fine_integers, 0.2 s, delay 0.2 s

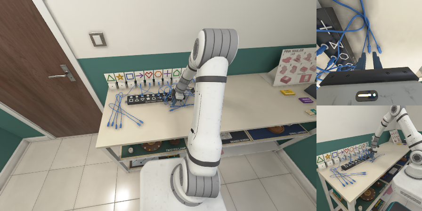R 556 -18 51, 0 26 -97, -100 2 0, 19. Base. Camera 1 143 687, 64 -6 -76, -9 -100 0
55576,-1791,5068,-20598,21047,2700,1904,0,0,0

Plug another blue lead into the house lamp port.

55378,-1767,4950,-20602,21050,2694,1904,9,0,0
